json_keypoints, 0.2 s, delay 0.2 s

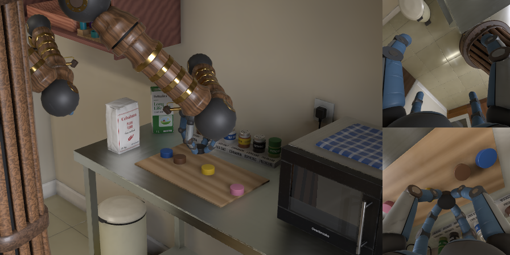R 574 -281 78, 0 0 -100, 100 0 0, 36, tips 0 -27 178, 28 0 178, 0 28 177, -28 0 177. L 439 271 162, 0 0 -100, 0 -100 0, 195, tips 0 110 179, 110 0 179, 0 -110 179, -110 0 179. Camera -1085 -1247 988, 78 47 -40, 52 -86 0
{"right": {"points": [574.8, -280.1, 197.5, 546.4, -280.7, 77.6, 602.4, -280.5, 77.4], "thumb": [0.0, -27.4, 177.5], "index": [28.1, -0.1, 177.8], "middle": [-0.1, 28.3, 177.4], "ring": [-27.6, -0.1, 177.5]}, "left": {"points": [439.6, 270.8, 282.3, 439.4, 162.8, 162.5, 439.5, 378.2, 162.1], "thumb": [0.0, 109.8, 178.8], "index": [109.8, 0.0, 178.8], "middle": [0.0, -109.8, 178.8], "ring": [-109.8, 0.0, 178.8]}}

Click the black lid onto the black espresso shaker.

{"right": {"points": [642.5, -329.5, 217.7, 622.5, -336.0, 97.8, 662.2, -324.3, 97.7], "thumb": [0.0, -5.7, 166.0], "index": [-4.3, -0.3, 158.5], "middle": [0.1, -3.2, 159.0], "ring": [3.8, -0.3, 159.0]}, "left": {"points": [439.8, 270.7, 282.3, 439.7, 162.7, 162.6, 439.5, 378.1, 162.0]}}
